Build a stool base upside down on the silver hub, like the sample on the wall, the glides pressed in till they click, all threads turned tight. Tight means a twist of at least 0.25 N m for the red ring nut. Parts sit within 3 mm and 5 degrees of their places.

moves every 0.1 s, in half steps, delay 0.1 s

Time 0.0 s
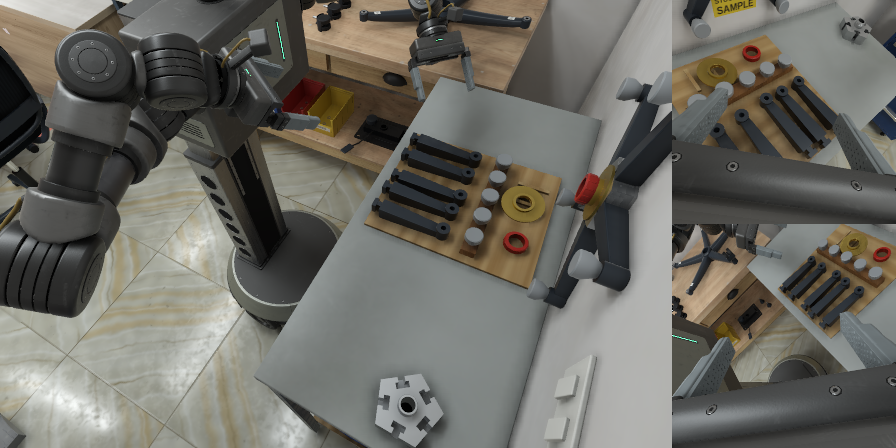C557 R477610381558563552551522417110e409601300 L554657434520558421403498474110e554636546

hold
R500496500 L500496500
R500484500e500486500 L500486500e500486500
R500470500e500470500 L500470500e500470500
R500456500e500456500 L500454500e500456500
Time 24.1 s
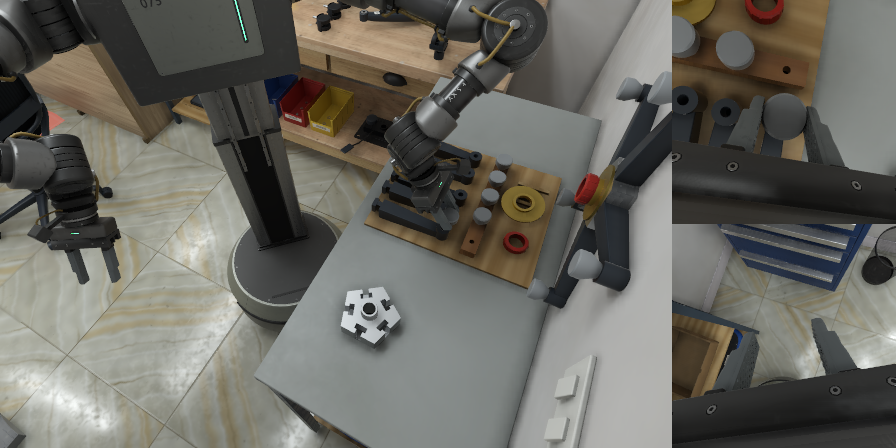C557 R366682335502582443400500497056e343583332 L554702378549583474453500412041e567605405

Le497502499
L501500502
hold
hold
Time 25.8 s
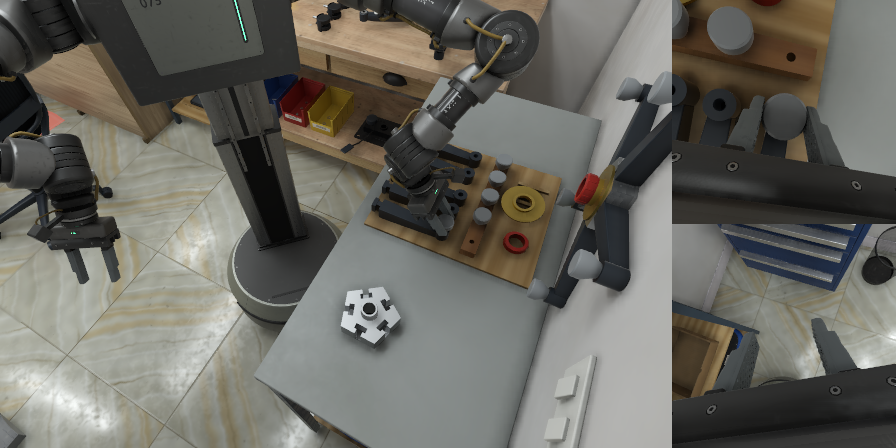C557 R366681335502582443400500497056e343583332 L554708378548584474453500412041e567610406

L503528501504500505500
hold
hold
hold
L501514502501500502500
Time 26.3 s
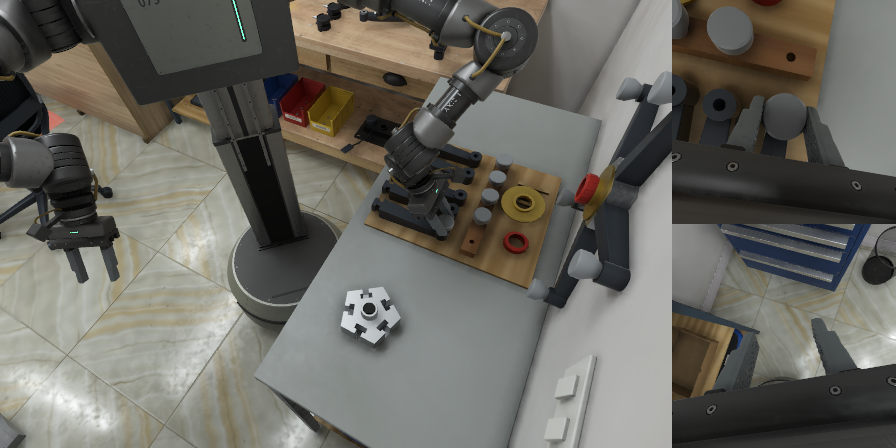C557 R366682336502582443400500497056e343583332 L554708378548584474453500412041e567610406

L501500502500500500518
L500498500
L500498500500500500500
hold
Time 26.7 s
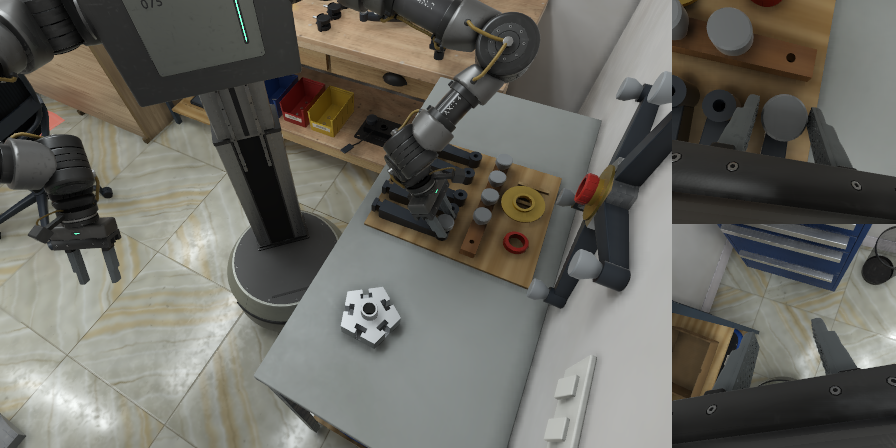C557 R367682335501582443400500497056e343583332 L554709378548584474453500412058e566610405

L495490504
L485470507e488476476
L472450511500500500496e470454447
L449458525e430458407
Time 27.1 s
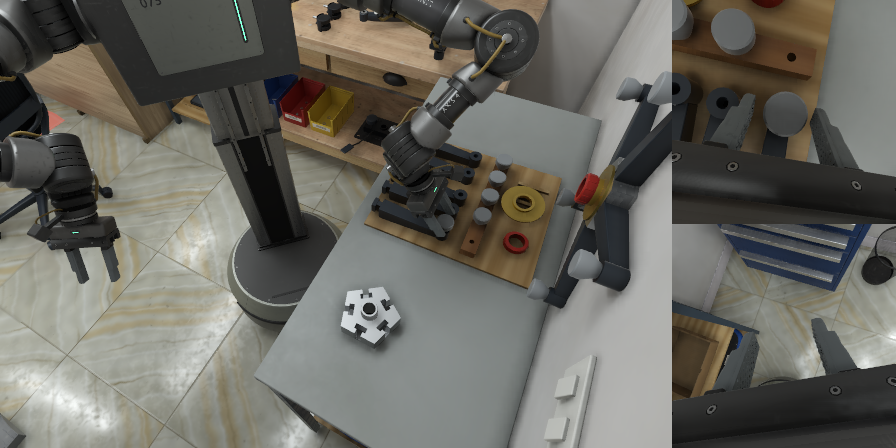C557 R367681335501582443400500497056e343583332 L552704379548584474453500412059e564605401

L424482539e381480370
L426494538501498496500e357498369
L451496524e393504415
L476500510e449504464
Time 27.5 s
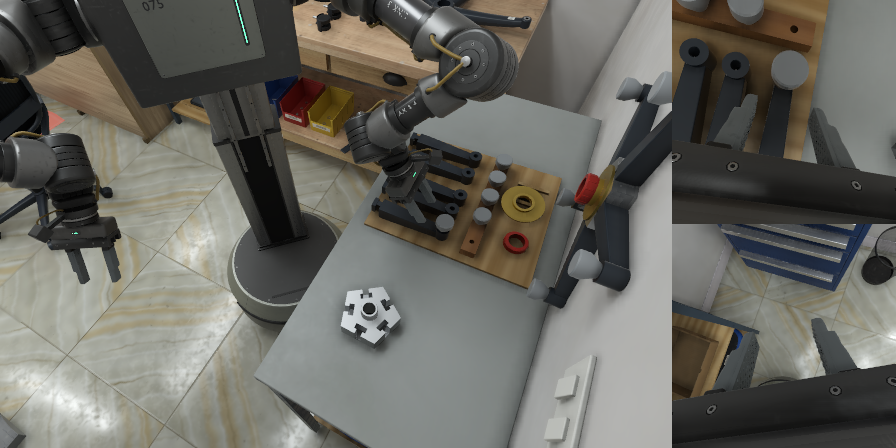C557 R366681335502582443400500497056e343582332 L539700385549583474453500412055e541603379

L496504506501500502500e485500492
L503502503501500502500e500498500
L503502501e503500501
hold
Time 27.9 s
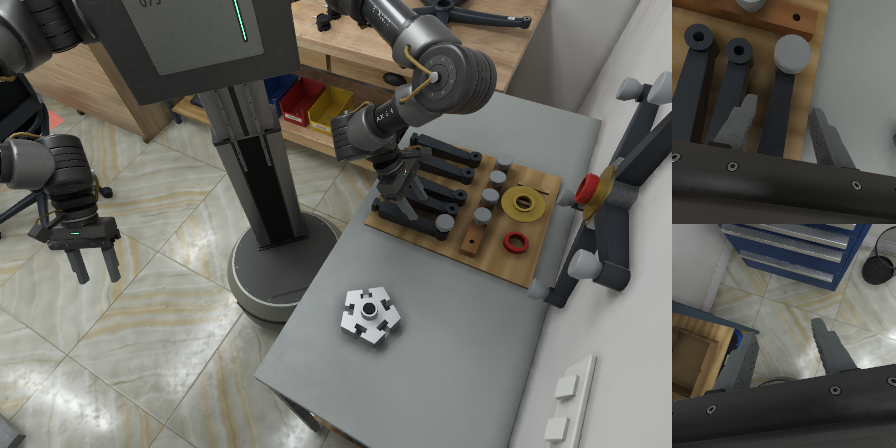C557 R367681335501582443400500497056e343583332 L537701387549583474453500411055e539603378

hold
hold
hold
hold
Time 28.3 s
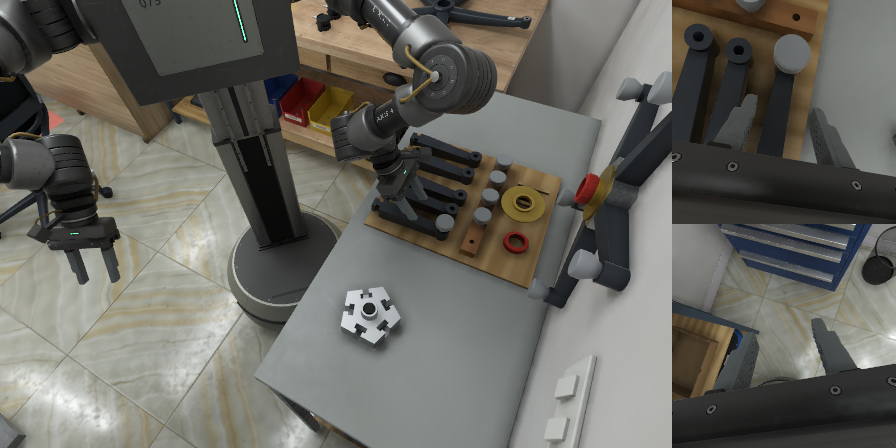C557 R366682335502582443400500497056e343583332 L537700386549583475454501411055e540603378

L503502501
hold
hold
L491514505504500507500
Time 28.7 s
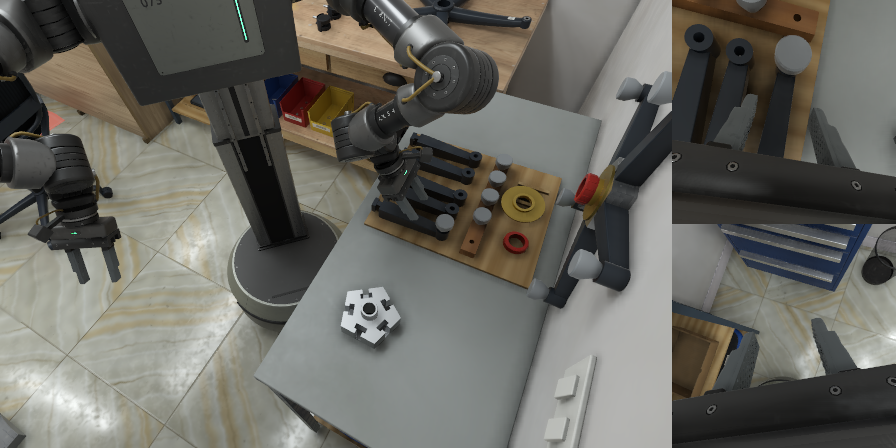C557 R367681335501582443400500497056e343583332 L537701386549583475454500411055e540603378

L485534511507502515500
L480562515509502520500
L478578516509502520500e571554570
L484568509507500515500e556556564
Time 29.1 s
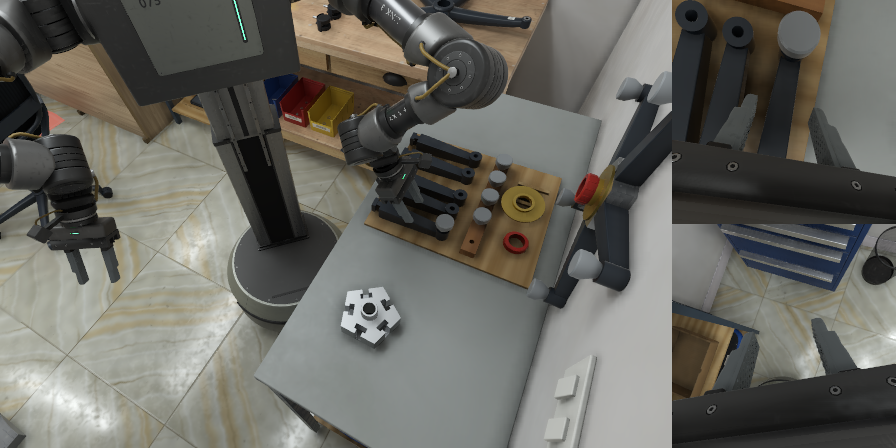C557 R367681335502582443400500497056e343583332 L534709388541589479453500412055e551609387

L493546504e536546545
L496522499
hold
hold
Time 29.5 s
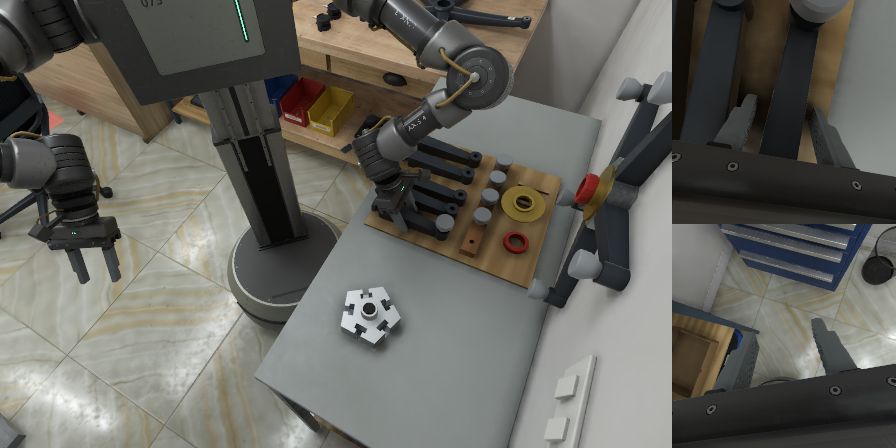C557 R367681335501582443400500497056e343583332 L533718389537591481453500412055e555616393

L501500502501500502466
hold
hold
hold
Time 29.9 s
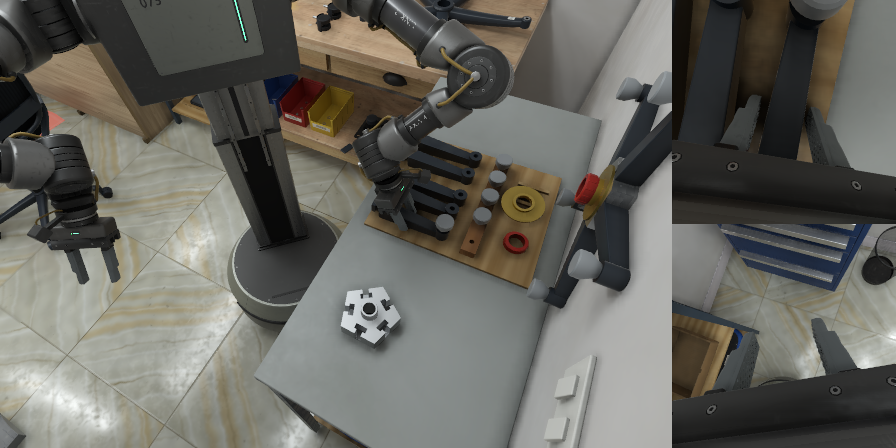C557 R367681335502582443400500497056e343583332 L533718389536591481453500412040e555615394

hold
hold
L498494501
L498472501
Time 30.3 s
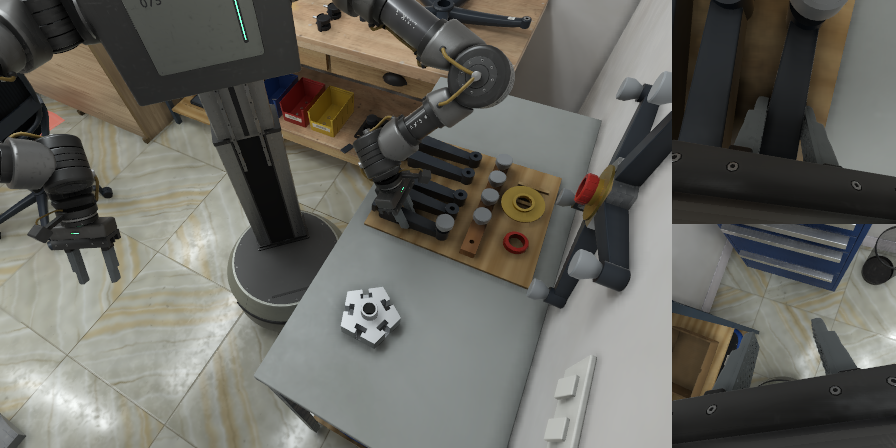C557 R367681335502582443400500497056e343583332 L533718389536591481453500412033e555615394

L499444496
L498418480499502498500
L497408459499506498500
L495430426499508498500
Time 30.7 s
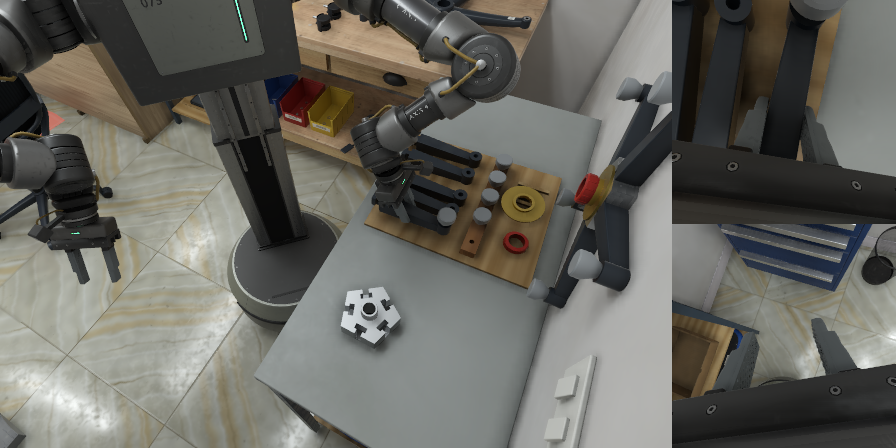C557 R367681335501582443400500497056e343583332 L532708388536591481452500412033e556608392

L495464401500510500500e498454492
L494490384500512500500e487476487
L495496380498514501500e487484485
L493498380498514501500e479492481
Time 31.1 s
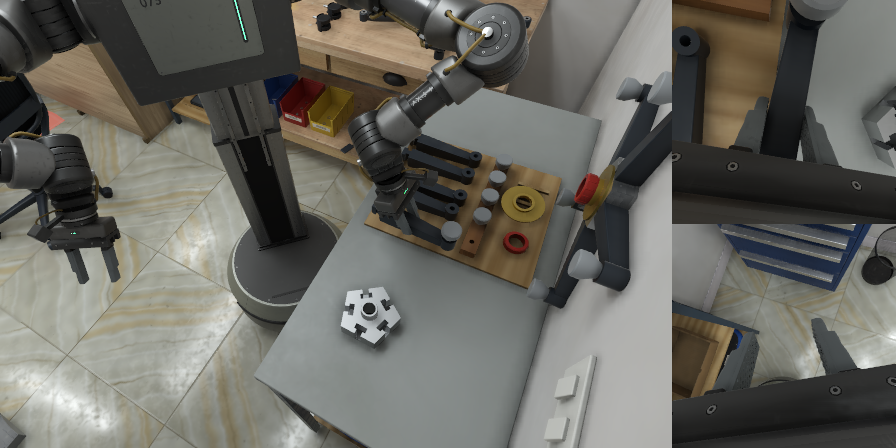C557 R367681335502582443400500497056e343583332 L531699370535591479446501416033e555598389

L491496381498514501500e474494477
Re502500499 L492498383499514498500e467498471
L493498380497514499500e462498468
L493498380498514501500
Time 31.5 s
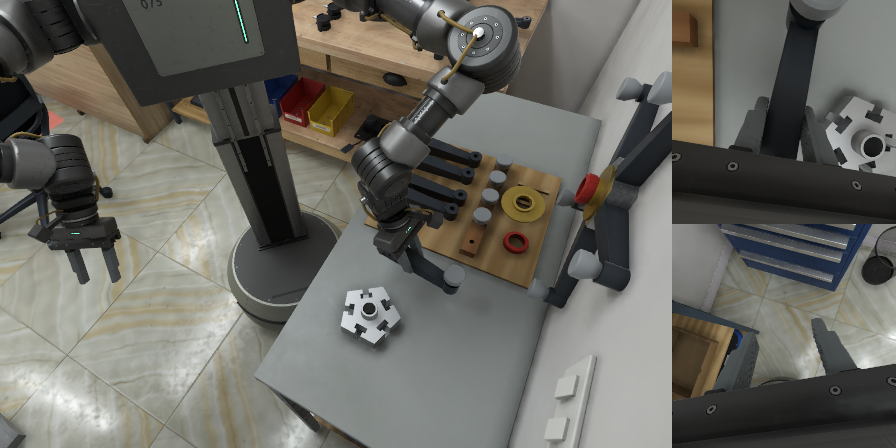C557 R367681335501582443400500497056e343583332 L529699342532591475437501422033e547596382

L494500382498512501500
L494498382497512499500
L492500385497512499500
L493518393499512498500
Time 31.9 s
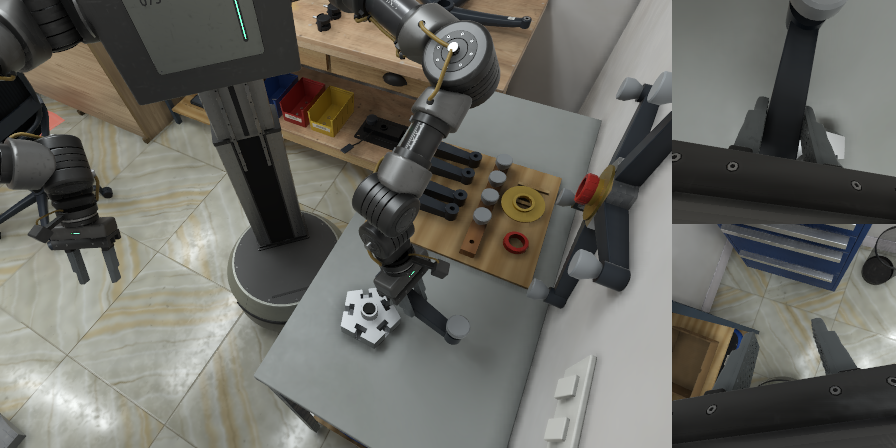C557 R367682335501582443400500497056e343583332 L528699321529592472431500427033e539598377

L493538408499512498500
L496548442e446558484
L499546477
L502530499
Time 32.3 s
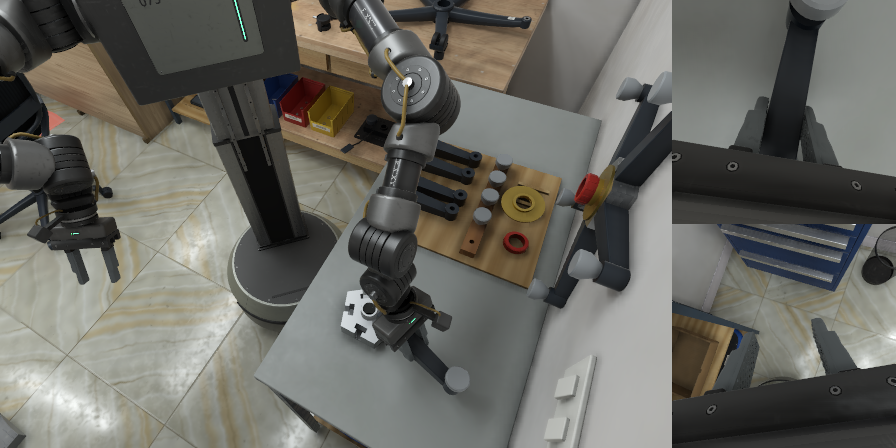C557 R366682335502582443400500497056e343583332 L526706302528592471426501433033e524609371

L501510504
hold
hold
hold
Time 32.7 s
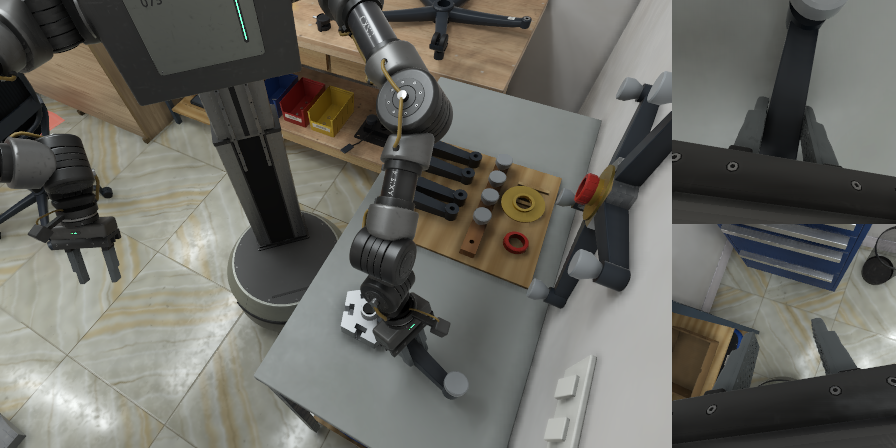C557 R367681335501582443400500497056e343583332 L527709302528591470426500433033e524610371

L500502500
L501506502
L501514504
L501524502
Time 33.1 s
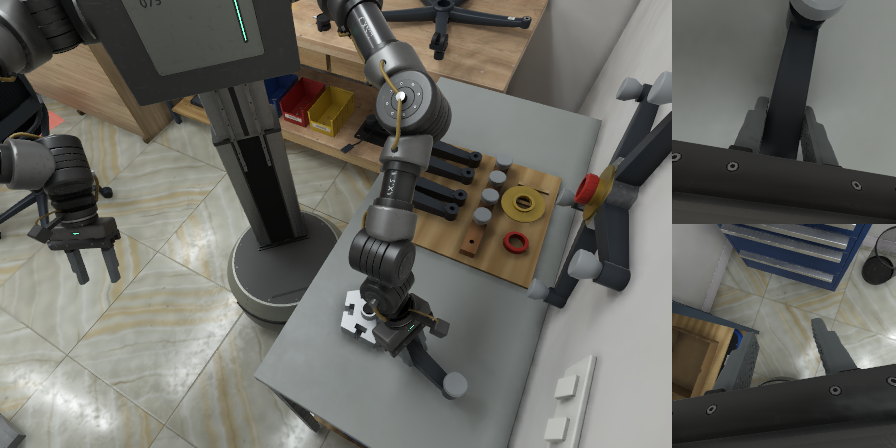C557 R367681335502582443400500497056e343583332 L527710302528591470426500433033e523612371

L500534500
L499540498
L501538502
L498528501
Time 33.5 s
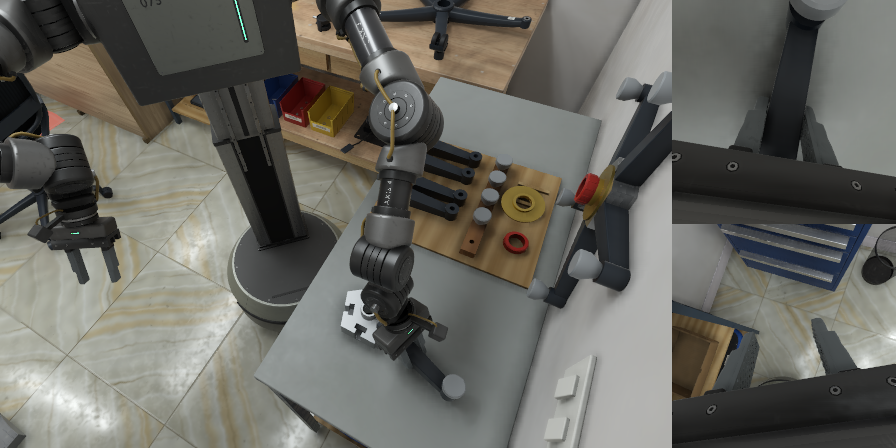C557 R367681335501582443400500497056e343583332 L527716302528591470426500432033e521617371

L500514500
L501504502
hold
hold
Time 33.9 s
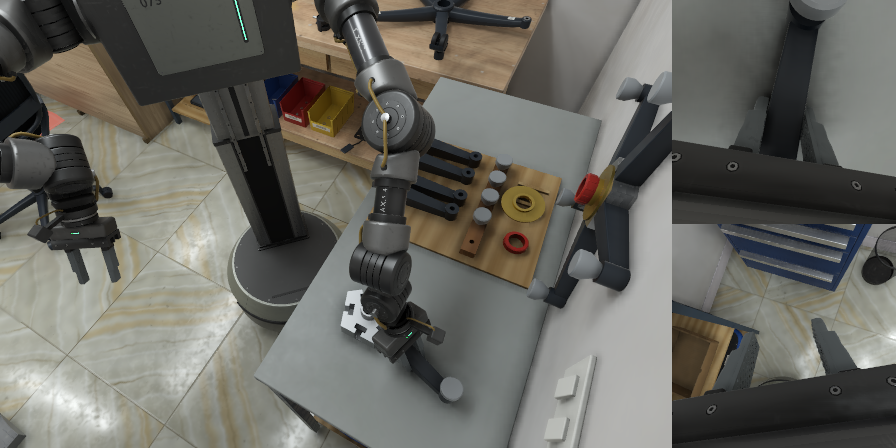C557 R367681335502582443400500497056e343583332 L527720302528591470426500433033e519620371

hold
L500500500500500500522
hold
hold
hold
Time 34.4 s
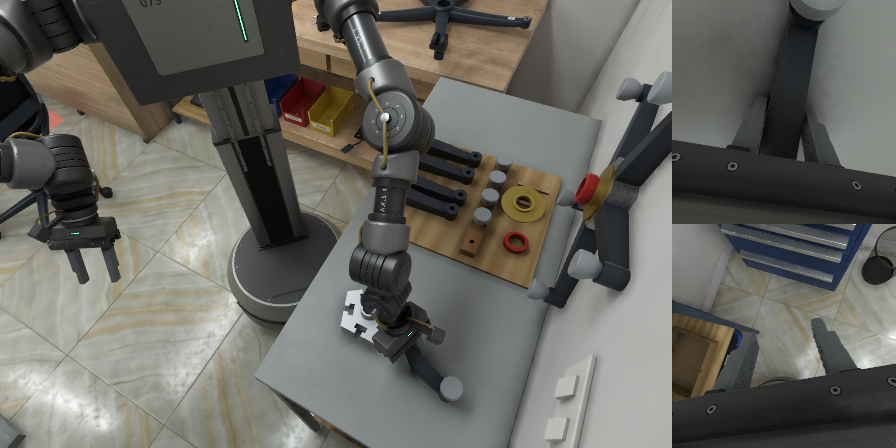C557 R367681335502582443400500497056e343583332 L527720302528591470426501432043e518620371

hold
hold
L500482500
L500448500
L505418509
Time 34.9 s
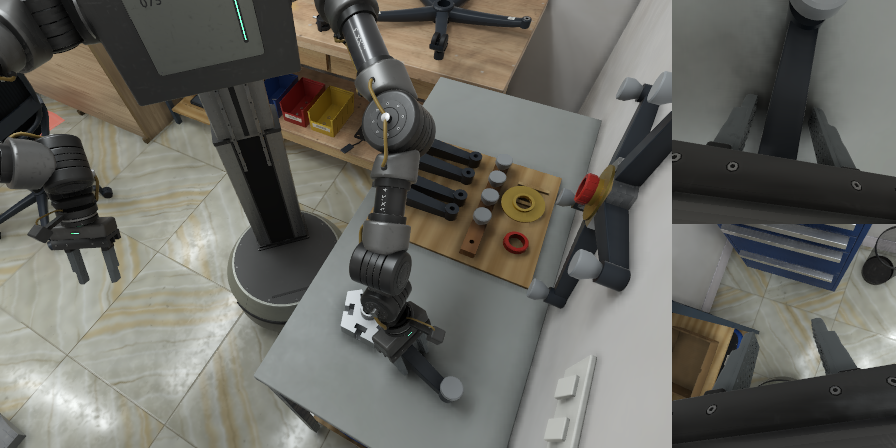C557 R367681335502582443400500497056e343583332 L527719302528591470426501433055e519619371

L512402525498498501500
L525418553497494499504
L541450581497490497500
L549482602497488497500e588470552
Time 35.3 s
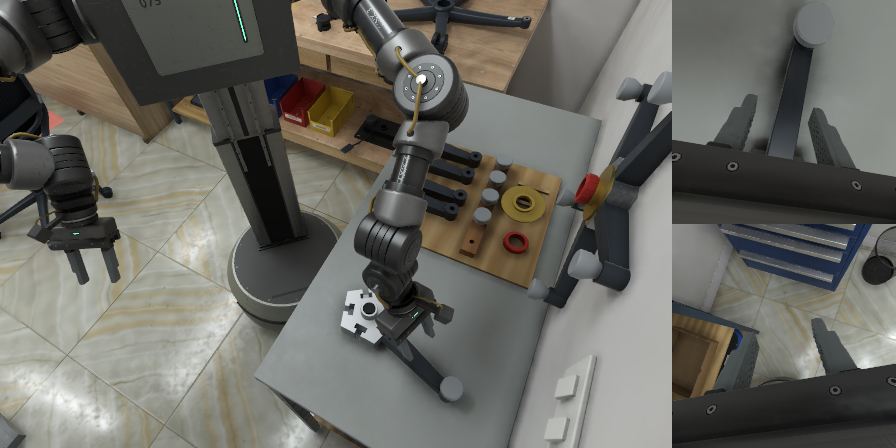C557 R366682335502582443400500497056e343583332 L529702307529591469427500431058e533605374

L556496608497488497500e583478555
L556500608497488497500
L554504611499486496500
L554500609499486496500
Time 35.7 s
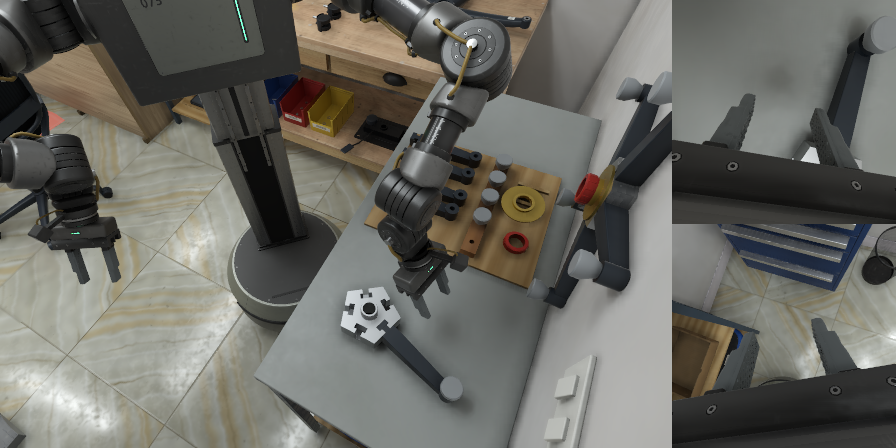C557 R367682335501582443400500497056e343583332 L540700328534589469433500426059e550600385

L551500607496488495500
L554500609496488495500
L554502611499488496500
L553502607499488496500e553510582
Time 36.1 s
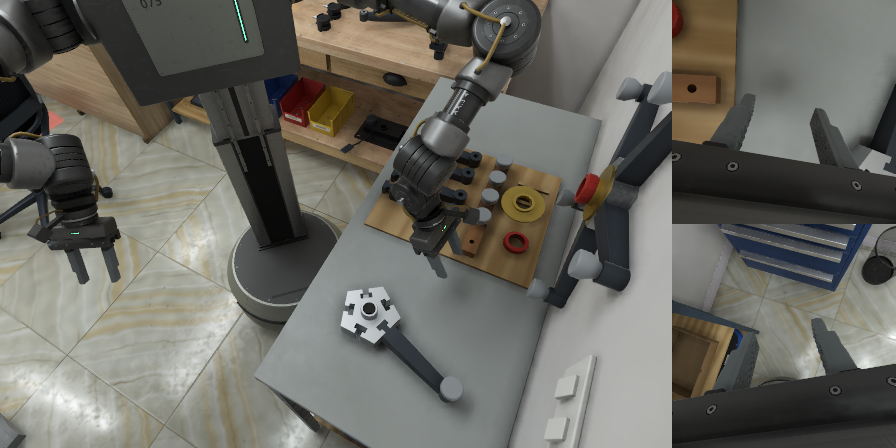C557 R367681335502582443400500497056e343583332 L552700353540587470441499419059e566600403

L554500609498486494500e553516588
L553500607496486495500e545508588
L551500607498488494500e546510597
L544500593499490496500e535514596
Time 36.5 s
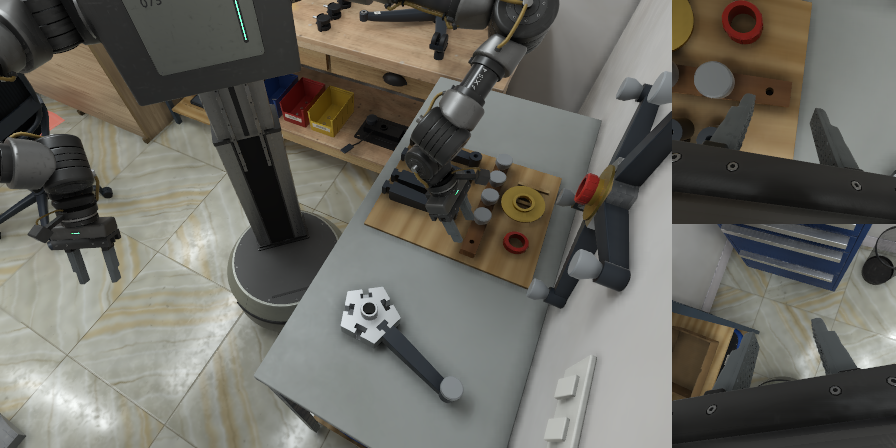C557 R367682335502582443400500497056e343583332 L562700373545585473448500415059e574601416

L535500571499492496500e524510574
L522500541
hold
L501500502
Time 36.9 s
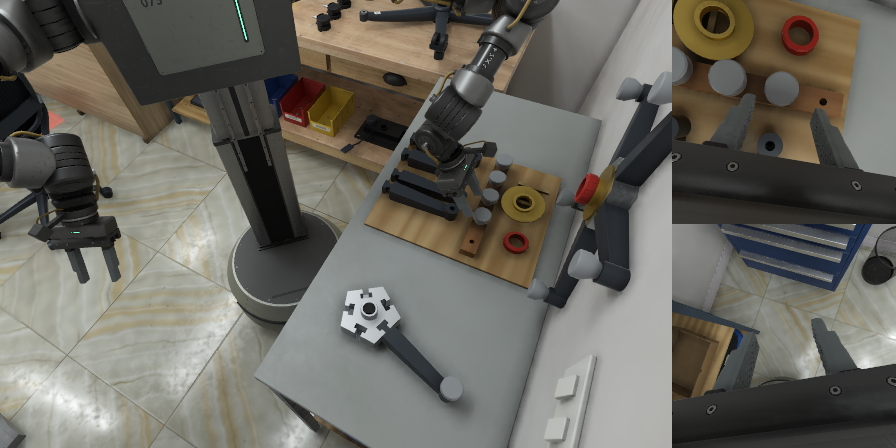C557 R367681335501582443400500497056e343583332 L570700388548584474453500412059e580603432

hold
L500500500500498500500
hold
hold
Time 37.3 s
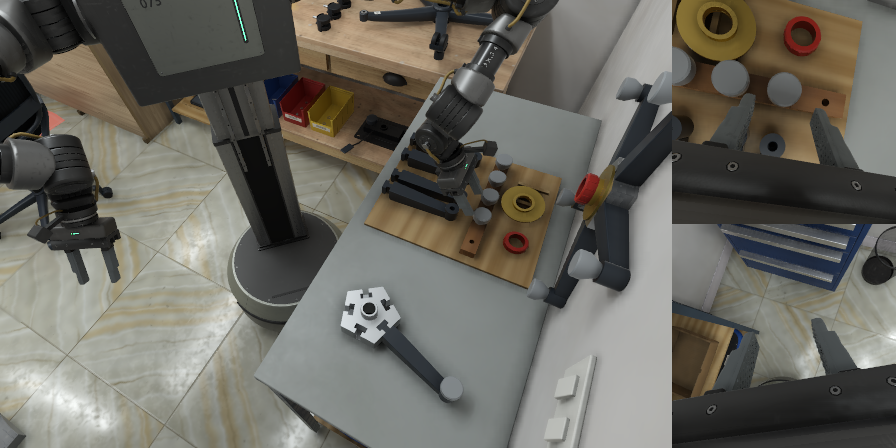C557 R367681335502582443400500497056e343583332 L570700388548584474453500412059e580603432

L509510495
L520522489
L532538483
L538548481
